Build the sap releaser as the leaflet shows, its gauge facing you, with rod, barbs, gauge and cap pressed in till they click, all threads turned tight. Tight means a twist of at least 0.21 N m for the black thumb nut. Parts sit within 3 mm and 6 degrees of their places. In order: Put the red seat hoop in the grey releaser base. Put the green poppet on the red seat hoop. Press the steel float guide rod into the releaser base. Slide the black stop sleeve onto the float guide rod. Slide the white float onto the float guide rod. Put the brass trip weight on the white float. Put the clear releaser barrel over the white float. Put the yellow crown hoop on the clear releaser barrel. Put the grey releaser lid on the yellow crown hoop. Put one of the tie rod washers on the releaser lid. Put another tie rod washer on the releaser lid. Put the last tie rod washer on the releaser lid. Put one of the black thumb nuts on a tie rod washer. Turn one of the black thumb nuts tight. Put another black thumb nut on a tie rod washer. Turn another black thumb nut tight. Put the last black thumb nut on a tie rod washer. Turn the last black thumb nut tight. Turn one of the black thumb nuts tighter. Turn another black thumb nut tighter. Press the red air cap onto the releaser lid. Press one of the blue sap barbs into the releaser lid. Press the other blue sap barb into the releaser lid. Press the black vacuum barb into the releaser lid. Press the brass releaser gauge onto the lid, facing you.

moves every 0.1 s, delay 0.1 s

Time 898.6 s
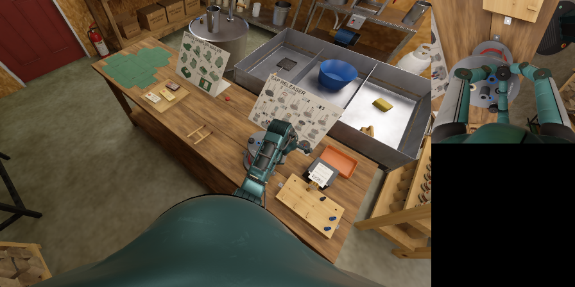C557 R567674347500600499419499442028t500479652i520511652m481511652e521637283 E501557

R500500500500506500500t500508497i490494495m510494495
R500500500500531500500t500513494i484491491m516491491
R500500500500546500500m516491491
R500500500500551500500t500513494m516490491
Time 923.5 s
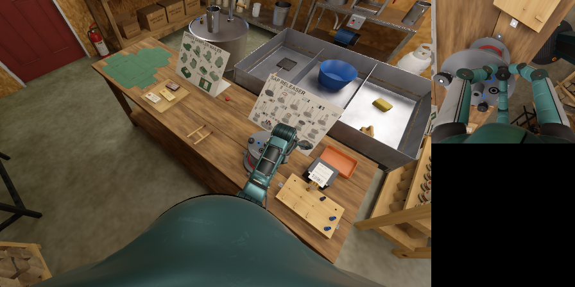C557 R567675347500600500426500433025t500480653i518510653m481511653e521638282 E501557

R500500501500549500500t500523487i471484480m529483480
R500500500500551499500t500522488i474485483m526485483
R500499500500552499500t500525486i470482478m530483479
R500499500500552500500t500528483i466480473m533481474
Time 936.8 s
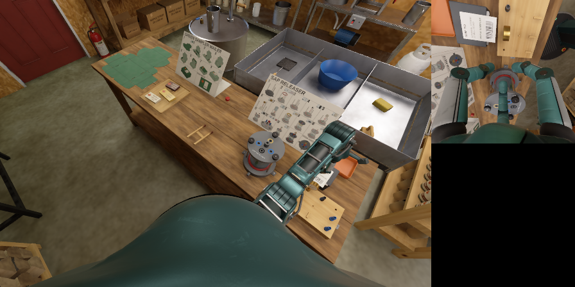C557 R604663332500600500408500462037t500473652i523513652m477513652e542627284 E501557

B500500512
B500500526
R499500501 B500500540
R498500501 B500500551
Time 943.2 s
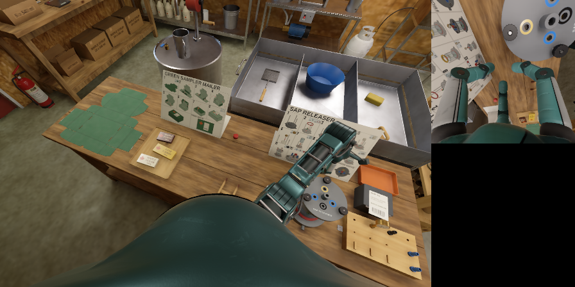C557 R604663332500600500408500462037t500473652i523513652m477513652e541627285 E501557

B500500467
B500500476
B500500485
R498499501
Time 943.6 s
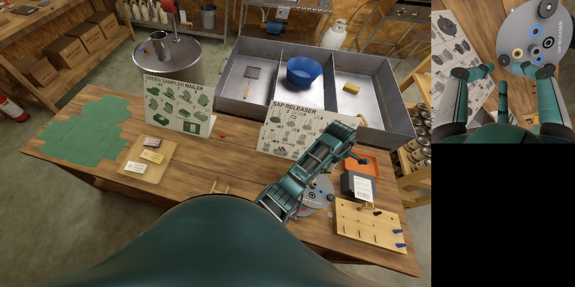C557 R604663332500600500408500462037t500473652i523513652m477513652e541627284 E501557

hold
hold
hold
hold
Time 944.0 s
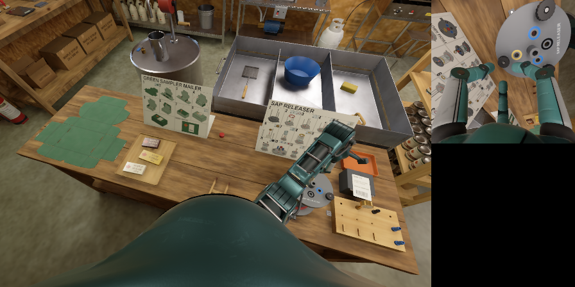C557 R604663332500600500408500462037t500473652i523513652m477513652e542627284 E501557

hold
E492500
E469500
E436500
E403500
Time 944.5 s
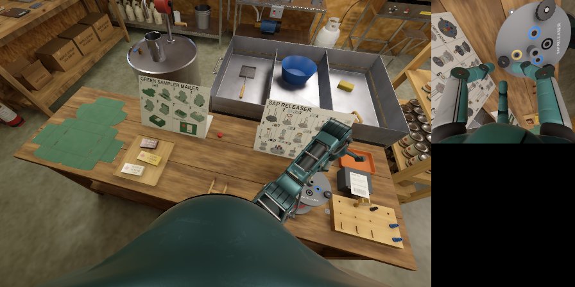C557 R600663336500600500409500458037t500473652i523513652m477513652e540627286 E499557

E380500
E372500
E381500
E406500
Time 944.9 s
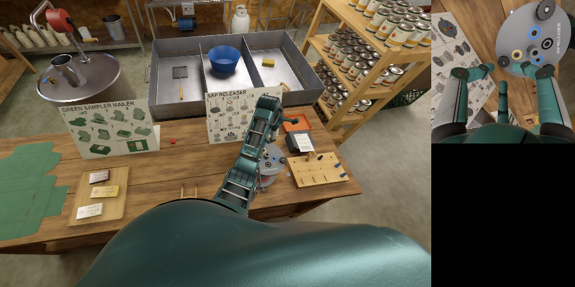C557 R545663370500600500437500423037t500473652i523513652m477513652e513627298 E473557

E442500
hold
hold
hold
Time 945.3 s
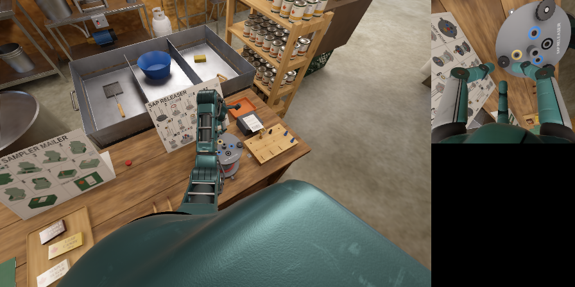C557 R499663377500600500465500406037t500473652i523513652m477513652e492627299 E455557

hold
hold
hold
R501507500
R501514500
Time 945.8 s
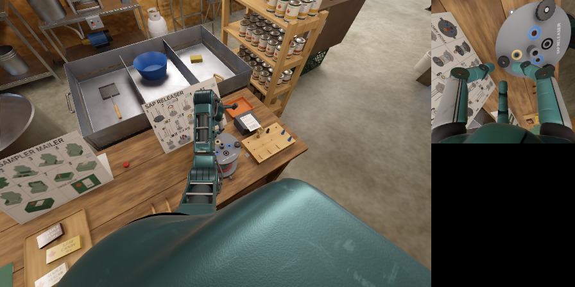C557 R498663377500600500466500406037t500473652i523513652m477513652e491627299 E454557

R501516499
R501512499500499500500
R500507499
hold
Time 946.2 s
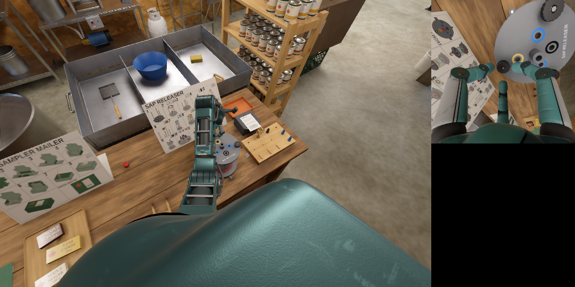C557 R498669377500600500466500406037t500473652i523513652m477513652e491629297 E454557

hold
hold
R500501500500497500500
R501504501500494500500
R501509501500494500500
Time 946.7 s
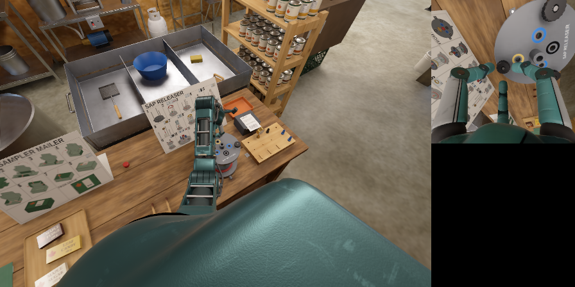C557 R498669377500600500468500405037t500473652i523513652m477513652e491629297 E454557

R500512500501496500500
R500513499501498500500
R500511499500499500500
R500507500
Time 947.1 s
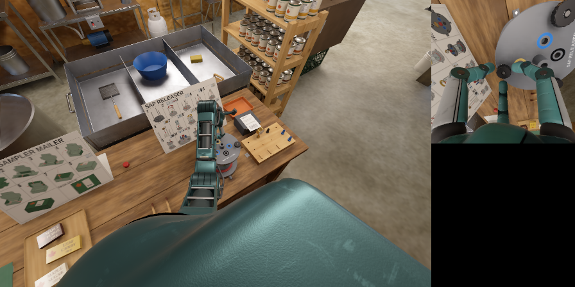C557 R498674377500600500474500403037t500473652i523513652m477513652e492630295 E454557

hold
hold
hold
Rt500505500i495497500m505497500
Rt500508500i494496500m506496500
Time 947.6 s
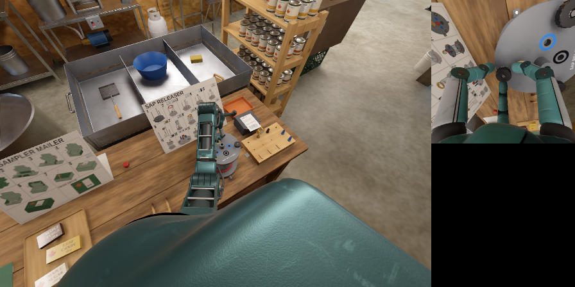C557 R498675377500600500475500403037t500473652i523513652m477513652e492630295 E454557

Rt500509497i489494495m511494495
Rt500501500i498499500m502499500
Rt500504499i494497498m507496498
R500499500t500516493i480489489m521488489
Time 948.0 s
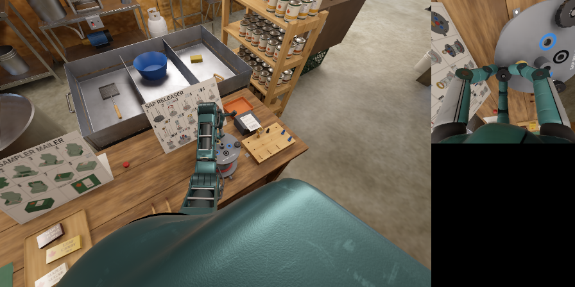C557 R498675377500600500475500403025t500480652i518510652m481511652e492630295 E454557

Rt500524487i472484481m529483480
hold
R500499500500512500500t500521488
R500499499500533500500
R500499499500548500500
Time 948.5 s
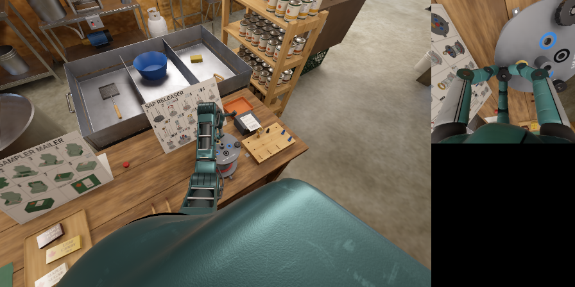C557 R498676377500600500468500405021t500482651i517510651m483510652e492630295 E454557

R500499500500553500500t500522487i471483479m529483479
R499499500500554500500t500525485i468481475m532481475
R499498500500554499500t500528483i465480472m535480472
R499498500500551499500t500529481i463479469m536479469
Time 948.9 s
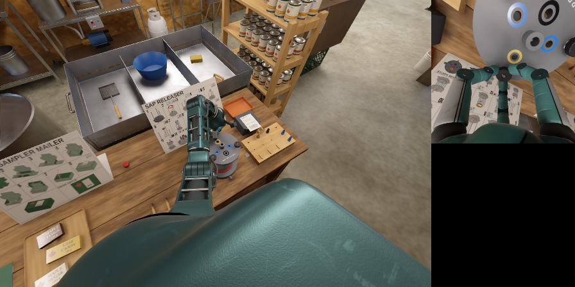C557 R498676377499600500412499452021t500482651i517510651m484509651e487623303 E454557

R499498501500545499500t500529482m536479470
R499498501500539500500
R499498501500527500500
hold
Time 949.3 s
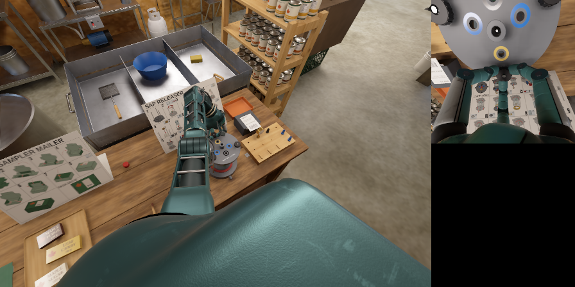C557 R498676377500600500402500518020t500483651i517510651m484509651e485608315 E454557

hold
hold
R499498501501500500500t500520489i473485482m525486483
Rt500505498i493496497m507496497
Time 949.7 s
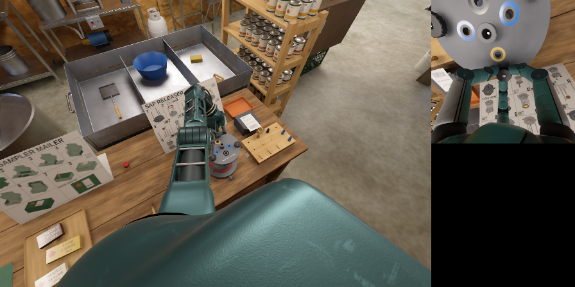C557 R498676377500600500404500528020t500483651i517510651m484509651e485603318 E454557

Rt500499500i501500500m499500500
Rt500499500
Rt500499499i501500499m499501499
Rt500499499i501501499m499501499
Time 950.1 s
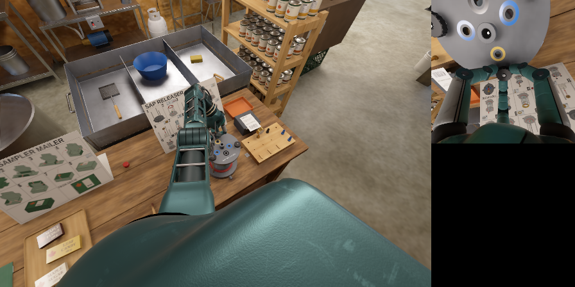C557 R498676377500600500404500528025t500480652i519511652m482510652e485604318 E454557

Rt500498500i501501500m498501500
Rt500498500i501501500
R500500500500495501500t500499500
R500500500500481500500m498501500
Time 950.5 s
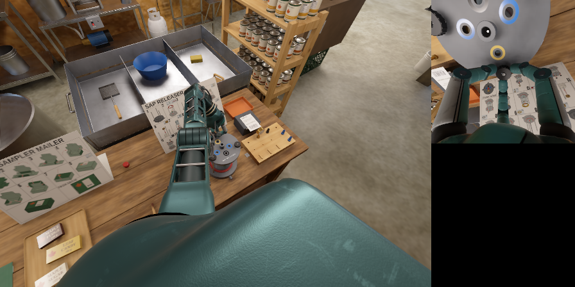C557 R498675377500600501404500528029t500478651i520512652m481511651e485604318 E454557

R500501499499468500500t500498501m498501501
R500501498499460500500
R500500499500453500500i501501501
R500500499500448500500
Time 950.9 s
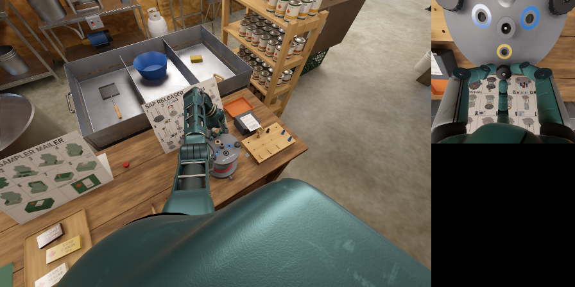C557 R498675378499600500401499487032t500476652i521512652m479512652e486616310 E454557

R501500499500447500500t500499500m499500500
R501501499500447500500t500504500i496498500m504497500
R501501499500447500500
R501500500501457500500t500504500i495497500m504497500
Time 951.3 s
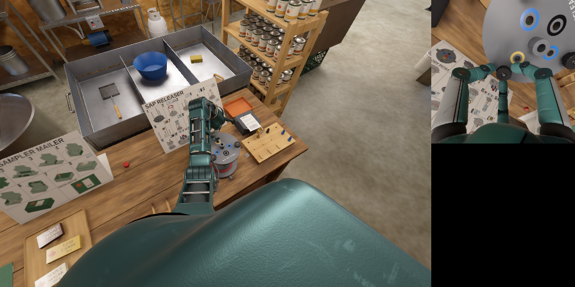C557 R498675377500600499439499421032t500476652i521512653m479512653e489628299 E454557

R501500500501477500500t500504500i495497500m504498500
R501500500500503500500t500504498i494496497m506496497
R500500499500530500500t500516492i479488487m522487487
R500500500500547500500t500526484i467481474m534480473
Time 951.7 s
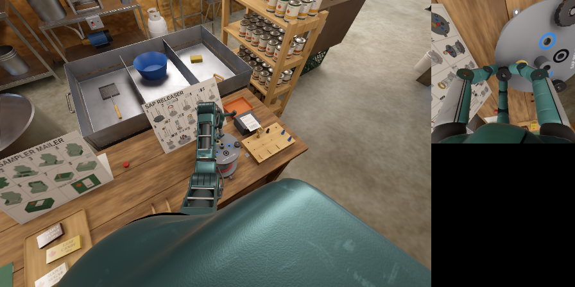C557 R498675377500600500470500405024t500480652i518510653m482511653e492630296 E454557

R500500500500553500500t500529481i464479469m537478468
R500499500500555500500t500529482
R499498500500555500500i463479469
R499498500500551499500m536479470
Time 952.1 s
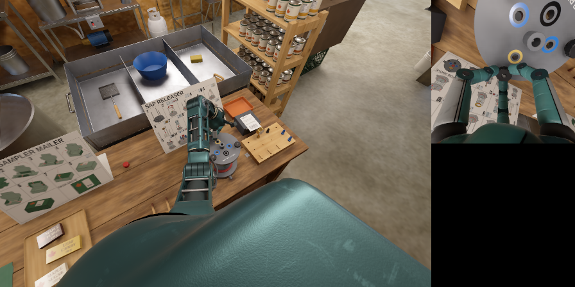C557 R498676377499600500413499450020t500483651i517510652m484509651e487623303 E454557

R499498500500545499500
R499498501500540500500
R499498501500528500500
R499498501500513500500
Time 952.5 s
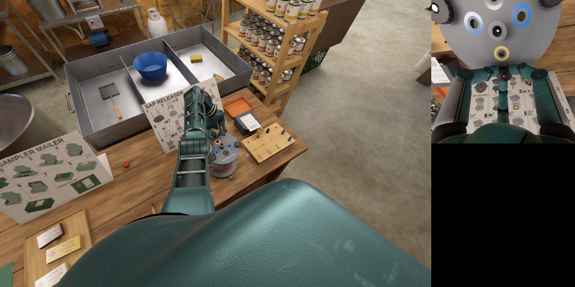C557 R498676377500600500401500517020t500483651i517510652m484509651e486608315 E454557

hold
hold
R499498501t500527483i464479471m535480472
Rt500514493i481489489m519489489
Rt500499500i499500500m501500500
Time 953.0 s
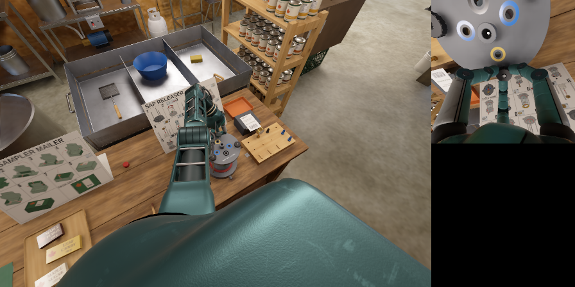C557 R498676377500600500404500528020t500483651i517510652m484509651e486603318 E454557

Ri501500500m499500500
Rt500499500i501500500m499501500
Rt500499499i501500499m499501499
Rt500498499i501501499m498501499
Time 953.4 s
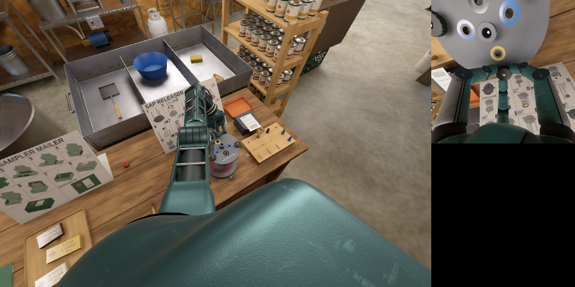C557 R498675377500600500404500528026t500479651i520511653m482510652e486603318 E454557

hold
hold
R500500499500490500500
R500500499500475500500t500499501i501501501m498501501
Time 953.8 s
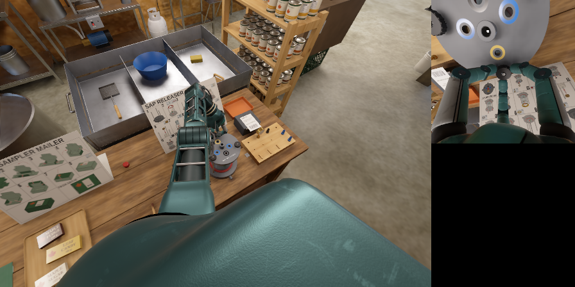C557 R498675378500600500404500527029t500478650i521512652m481511651e486603318 E454557

R500501499500464500500
R500500499500457500500t500498502m498501501
R500500499500451500500t500498501
R500501499500447500500
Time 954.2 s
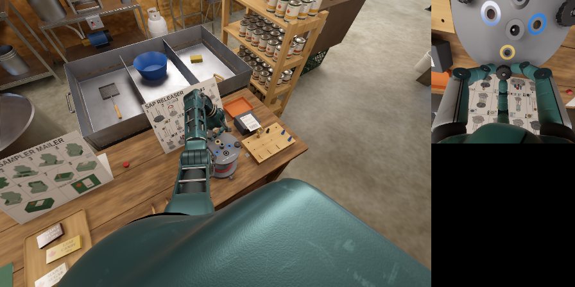C557 R498675377499600500404499471033t500476652i522513653m479512652e486618308 E454557

R501501499500446500500t500501500i498499500m501499500
R501500500500447500500t500504500i495497500m504498500
R501500500501449500500t500504500
R501500500501465500500t500504500i498499500m504498500
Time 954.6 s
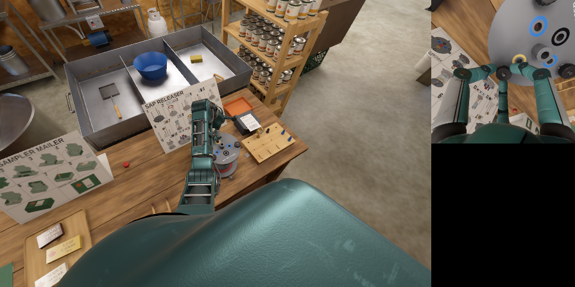C557 R498675377500600499454499411028t500478652i520511653m481511652e490628298 E454557

Rt500504500i500500499m504498500
R500500500500514500500t500509496i487492493m512493494
R500501499500539500500t500519489i472484482m526485483
R500500499500551500500t500521487i470483480m528484480
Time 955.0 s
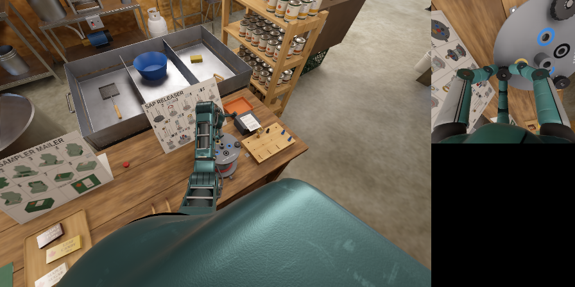C557 R498675377500600500458500409023t500481652i517510652m483510652e491630296 E454557

R500499500500554500500t500524486i468482477m531482477
R499499500500555500500t500526484i465480473m534481473
R499499500500555499500t500528482i462478469m537479469
R499498501500550499500
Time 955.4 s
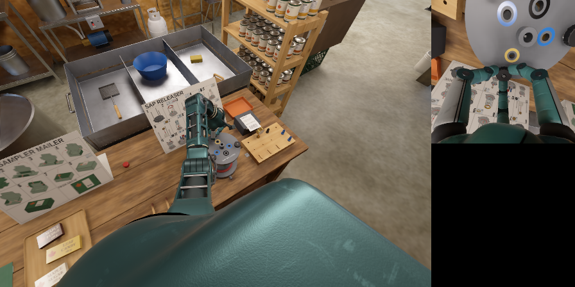C557 R498676377499600500406499466021t500482651i516509651m483510652e487623304 E454557

R499498502500543499500i463479470
R499498502500537500500
R499498502500524500500
hold
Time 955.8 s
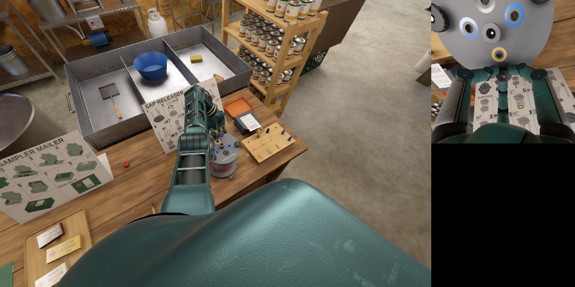C557 R498676377499600500403499524020t500483650i516509651m483510652e486608316 E454557

hold
R500498503501502500500
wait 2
Rt500521488i471484480m530483479
Rt500508497i489494495m511493495
Rt500499500i500500501m500500501
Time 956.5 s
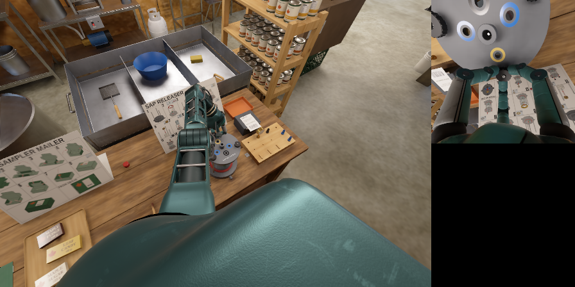C557 R498676377500600500404500527021t500483651i516509652m483510652e486605318 E454557

Rt500499500i501500500m499500500
R499499502t500499499i501500499m499501499
Rt500498499i500500498m499501499
Ri501500499m498501500
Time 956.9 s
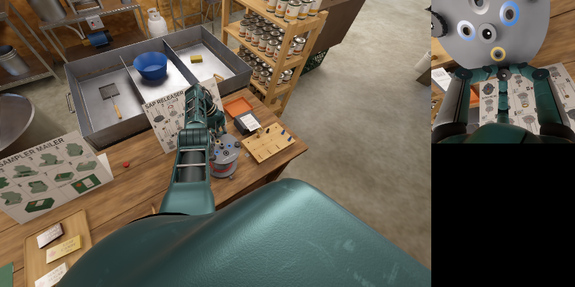C557 R498676377500600500404500528026t500480651i519511652m481511652e486605317 E454557

Rt500498500i500500499m498501500
R499499501500498500500t500499500
R500500500500485500500
R500500500500470500500
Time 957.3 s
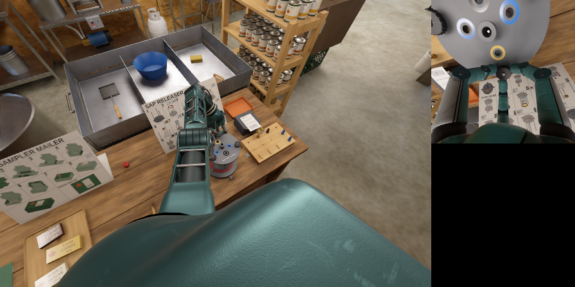C557 R498675378500600500403499524030t500478651i521512652m479512652e486605317 E454557

R500500499500462499500t500499502i501501501m502499501
R500500499500455499500t500501502m503498501
R500501499500454500500m504498500
R501500499500471500500t500504500m505497499
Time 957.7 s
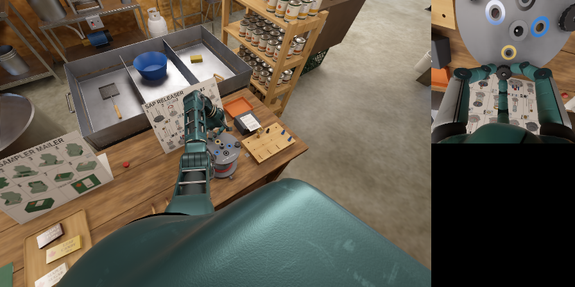C557 R498675377500600500406500465030t500478652i522512653m481511653e486619307 E454557

R501500500500494500500t500505500m504498500
R500501500500523500500t500506497i490494496m509495496
R500501500500543500500t500513493i481489490m519489488
R500500500500546500500t500514493i481489490m520489488
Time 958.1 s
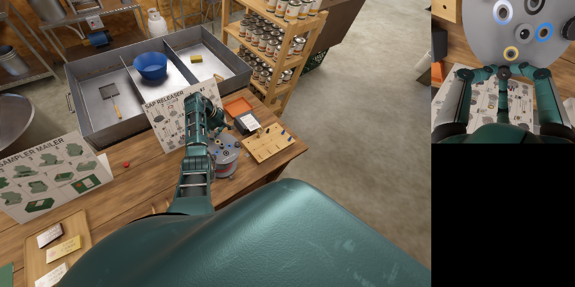C557 R498675377499600500404500471023t500480652i519511652m484509653e486621305 E454557

R501499500500542500500t500517491i480488489m522487486
R500499499500534500500t500520489i474485484m525485483
R500499498500520500500t500522487i469482479m527484480
Rt500525485i466480474m530483476
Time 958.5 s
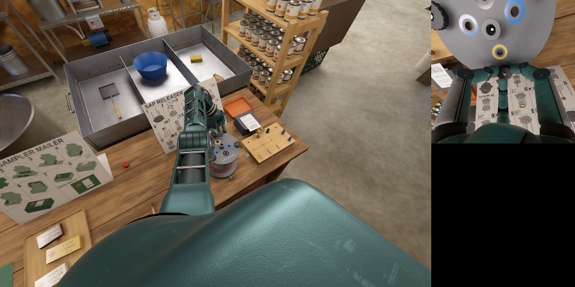C557 R498676378500600501403500525020t500483651i520511652m487508651e485606316 E454557

Rt500527482i463478470m533481471
hold
Rt500519490i473484483m524486484
Rt500504498i493496497m506497497
Rt500499500i500500501m499500500
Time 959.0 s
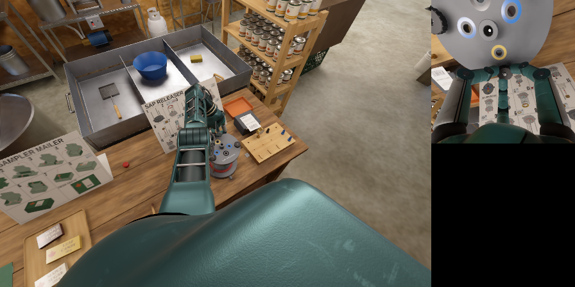C557 R498676377500600500404500527020t500483650i520511652m487508651e485604317 E454557

Rt500498500i501500500m499501500
Rt500498500i501501500m499500500
Ri502501499m499500499
Rt500498499i502501499m499501499
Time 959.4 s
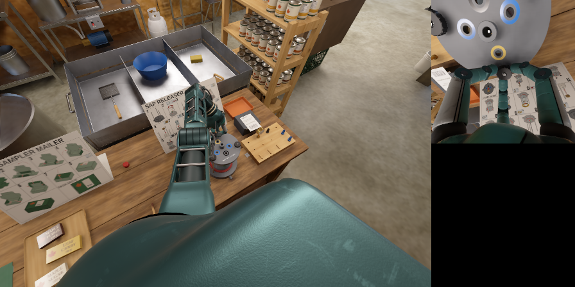C557 R498675377500600501404500528026t500479651i521512652m484509652e486604318 E454557

Ri501501500
Ri499500501
Ri499499500
Rt500500501
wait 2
Rt500499500m497502500
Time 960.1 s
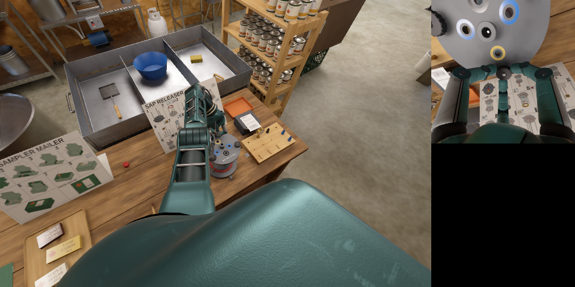C557 R498675377500600501404500528028t500478651i521512652m483510651e486604318 E454557

Rt500498501i501500501m496502501
R500496500t500497501m496502502
R499487500
R497479499499499500500t500495500i504502500m495503500
